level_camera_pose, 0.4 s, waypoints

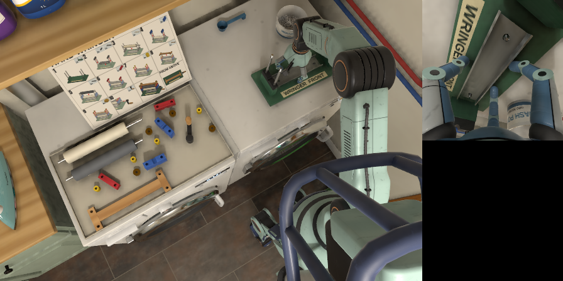R 309 1088 616, 5 100 3, -46 0 89, 74, tips 0 -55 147, 33 23 146, -33 23 146. Base. Camera 1125, 0 96 29, 100 0 0
R577772404505600503454500589074t500500500i500500500m500500500 B500500500

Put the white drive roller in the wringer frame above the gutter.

R577769404505600503454500589085t500504499i510503500m490503500
